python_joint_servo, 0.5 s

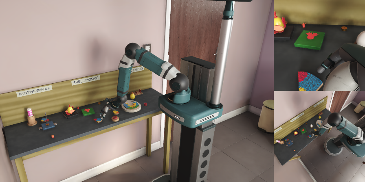R joints 61 57 114 -35 61, 363 -469 40, 63 -4 -78, -27 -95 -16, 34, tips 15 13 125, 15 81 126, 7 44 74. Torso joints 719. Base. Camera 934 919 924, -49 -77 -42, -84 54 0
arm.servo_j([1.062, 0.995, 1.990, -0.613, 1.058])
arm.gripper.move(0.034)
arm.move_thumb(0.015, 0.013, 0.125)
arm.move_index(0.015, 0.081, 0.126)
arm.move_middle(0.007, 0.044, 0.074)
torso.move(0.719)
base.move(0.000, 0.000, 0.000)

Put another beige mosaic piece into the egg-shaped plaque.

arm.servo_j([1.054, 1.045, 1.979, -0.770, 0.914])
